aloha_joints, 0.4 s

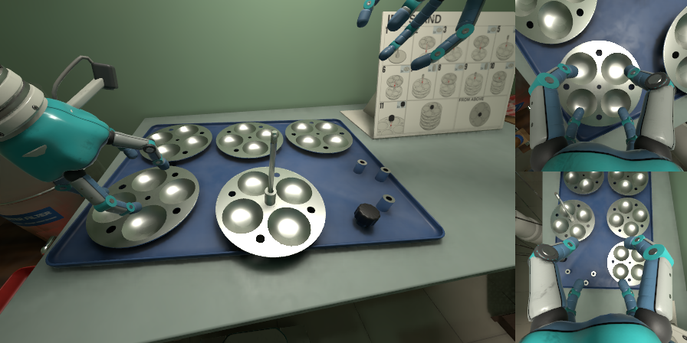R joints 58 72 -47 106 115 -71 87, 444 -229 234, 1 60 -80, 70 -57 -42, 84, tips 0 -49 124, 49 0 123, 0 49 123, -49 0 123. L joints 51 55 -66 134 -133 78 13, 367 163 75, 33 -20 -92, 22 -94 28, 85, tips 0 49 123, 49 0 123, 0 -49 123, -49 0 123. Torso joints 488. Base. Head -6 42. Camera 159 -9 258, 74 -8 -67, -10 -99 0
[0.882, 0.962, -1.158, 2.331, -2.313, 1.361, 0.220, 0.67, 0.000, 0.049, 0.123, 0.049, 0.000, 0.123, 0.000, -0.049, 0.123, -0.049, 0.000, 0.123, 1.018, 1.258, -0.827, 1.846, 2.007, -1.238, 1.524, 0.67, 0.000, -0.049, 0.124, 0.049, 0.000, 0.123, 0.000, 0.049, 0.123, -0.049, 0.000, 0.123, 0.488, 0.000, 0.000, 0.000, -0.104, 0.734]

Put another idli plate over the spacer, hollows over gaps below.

[0.869, 0.953, -1.173, 2.318, -2.337, 1.358, 0.216, 0.68, 0.000, 0.049, 0.123, 0.049, 0.000, 0.123, 0.000, -0.050, 0.123, -0.049, 0.000, 0.123, 1.016, 1.257, -0.827, 1.844, 2.008, -1.237, 1.525, 0.67, 0.000, -0.048, 0.123, 0.049, 0.000, 0.123, 0.000, 0.050, 0.123, -0.049, 0.000, 0.123, 0.488, 0.000, 0.000, 0.001, -0.104, 0.734]
